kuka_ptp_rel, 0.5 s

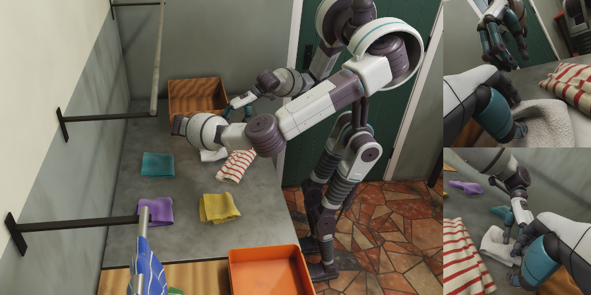R joints 2 32 -24 137 3 -72 37, 466 -125 921, 20 9 -98, 97 10 20, 44, tips 21 25 153, 30 90 154, 6 91 154. L joints 70 16 -89 65 127 -75 -100, 570 -107 847, -22 -22 -95, 66 68 -31, 44, tips 21 -26 153, 30 -90 155, 6 -90 154. Torso joints 566. Base. Camera 666 1351 1913, -7 -79 -60, -100 10 -1

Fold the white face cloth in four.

R: GRIP(44.7)
L: GRIP(28.1)
L: SET_thumb({thumb_x 0.0, thumb_y -5.4, thumb_z 0.0})
L: SET_index({index_x 0.0, index_y 9.6, index_z 0.0})
L: SET_middle({middle_x 0.0, middle_y 9.6, middle_z 0.1})
